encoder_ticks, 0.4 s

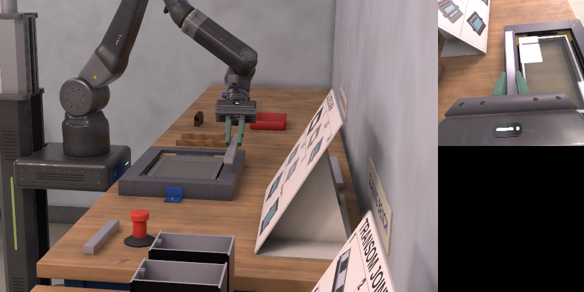R joints 11 39 84 127 -59 108, 544 -211 98, 2 -71 -71, -100 -2 0, 21. Torso joints 413. Base. Camera 731 -1943 495, -13 96 -23, 99 13 1
2173,2495,3000,3487,1374,3271,21,413,0,0,2048

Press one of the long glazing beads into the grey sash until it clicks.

2233,2481,3040,3456,1423,3273,0,413,0,0,2048
